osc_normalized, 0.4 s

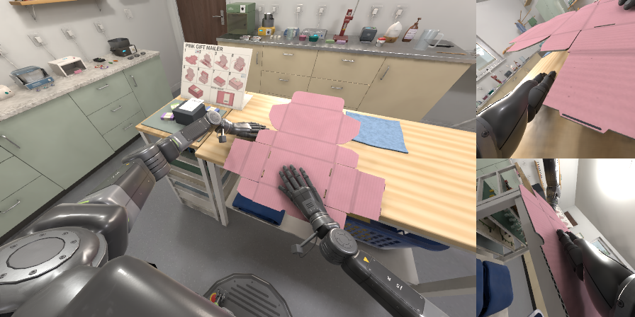R 483 -19 803, 74 19 -64, 34 72 60, 28, tips 53 106 73, 26 144 96, 4 153 102, -18 145 98, -40 123 85. L 659 240 813, 21 -26 -94, -60 73 -34, 29, tips 56 -104 74, 27 -143 96, 4 -153 102, -18 -145 97, -40 -123 85. Base. Head 24 44. Camera 96 35 1354, 61 29 -74, 41 -91 -2

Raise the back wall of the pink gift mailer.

[-0.007, -0.001, 0.000, 0.004, 0.054, 0.000, 0.34, -0.009, -0.003, 0.013, 0.005, -0.002, 0.006, 0.000, 0.000, 0.000, 0.000, 0.000, 0.000, 0.000, 0.000, 0.000, 0.038, -0.483, 0.003, -0.005, 0.002, -0.185, 0.40, 0.000, 0.000, 0.000, 0.000, 0.000, 0.000, 0.000, 0.000, 0.000, 0.000, 0.000, 0.000, 0.000, 0.000, 0.000, 0.000, 0.000, 0.000, 0.000, 0.000]
